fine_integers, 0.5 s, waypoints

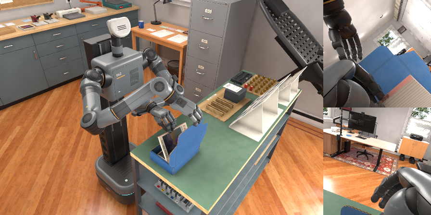R 659 -73 1150, 14 42 -89, 99 -3 14, 28, tips 17 24 124, 26 69 125, 6 69 125, -15 70 121. L 545 -108 1025, 66 0 -75, -75 3 -66, 3, tips 17 -38 123, 24 -57 125, 6 -58 124, -13 -54 119. Base. Camera 1074 -771 1786, -53 61 -59, 75 67 1
65883,-7313,114975,-20266,-20333,-6034,2831,1698,2440,12373,2552,6904,12481,560,6937,12451,-1461,6973,12127,54491,-10822,102510,-17739,18247,-6739,349,1682,-3773,12273,2441,-5727,12479,560,-5817,12405,-1323,-5391,11875,0,0,0

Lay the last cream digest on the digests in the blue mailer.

66044,-6849,113935,-20263,-20329,-6033,2831,1703,2410,12378,2503,6926,12483,560,6943,12448,-1507,6984,12134,54943,-11012,102202,-17814,17908,-6632,0,2388,-7053,10575,2241,-3525,11380,560,-4494,11697,-1361,-5358,11871,24,2,-2
